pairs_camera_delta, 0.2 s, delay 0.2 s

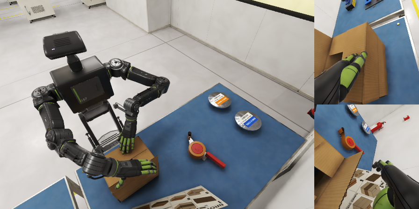R -86 316 699, 21 83 52, 87 -40 28, 96, tips 15 -36 106, 21 130 107, 4 130 108, -12 131 105, -31 125 83. L -150 185 966, 17 50 85, 38 -83 41, 31, tips 56 -104 74, 28 -143 97, 5 -157 97, -18 -144 98, -39 -121 88. Base. Camera 1851, -3 -66 -75

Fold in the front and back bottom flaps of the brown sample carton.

R: position x=-7 y=+17 z=+0 rotation rx=-2.3 ry=+0.3 rz=-2.2 thumb thumb_x=+0 thumb_y=+0 thumb_z=+1 index index_x=+0 index_y=+0 index_z=+0 middle middle_x=+0 middle_y=+0 middle_z=+0 ring ring_x=+0 ring_y=+0 ring_z=-1 little little_x=-1 little_y=+0 little_z=+0 | L: position x=+1 y=+3 z=+11 rotation rx=+4.4 ry=+0.9 rz=-0.7 grip=-16 thumb thumb_x=+0 thumb_y=+0 thumb_z=+0 index index_x=-1 index_y=+2 index_z=+3 middle middle_x=+3 middle_y=+18 middle_z=+18 ring ring_x=+0 ring_y=+0 ring_z=+0 little little_x=-1 little_y=-2 little_z=-3 | base forward=+0 left=+0 turn_left=+0.0
